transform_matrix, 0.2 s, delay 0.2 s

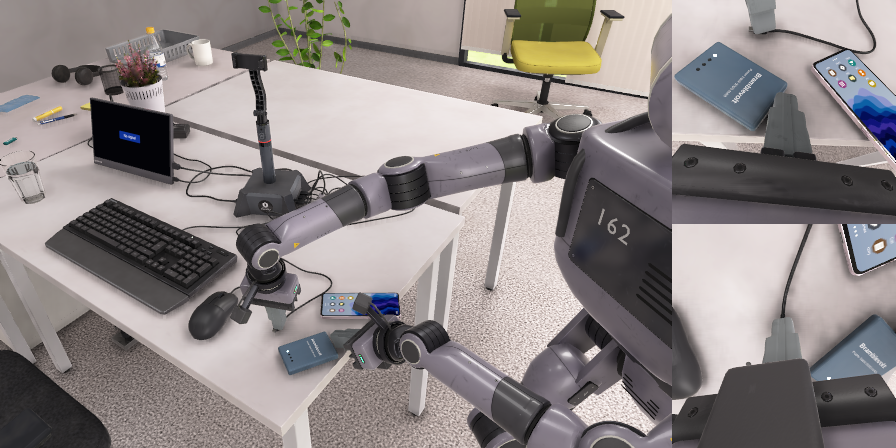R 584 -328 21, -10 -14 -98, -83 56 0, 0. L 491 -243 19, 42 -74 -53, -87 -50 -1, 0. Camera 692 398 752, -25 -78 -58, -95 33 -3
right matrix: -0.556 -0.825 -0.100 0.584 -0.813 0.565 -0.142 -0.328 0.174 0.002 -0.985 0.021; gripper: 0.000
left matrix: 0.258 -0.868 0.424 0.491 -0.462 -0.496 -0.735 -0.243 0.848 -0.006 -0.529 0.019; gripper: 0.000

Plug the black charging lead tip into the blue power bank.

right matrix: -0.553 -0.826 -0.110 0.583 -0.813 0.564 -0.148 -0.330 0.184 0.007 -0.983 0.012
left matrix: 0.259 -0.868 0.423 0.491 -0.462 -0.496 -0.735 -0.244 0.848 -0.005 -0.530 0.017
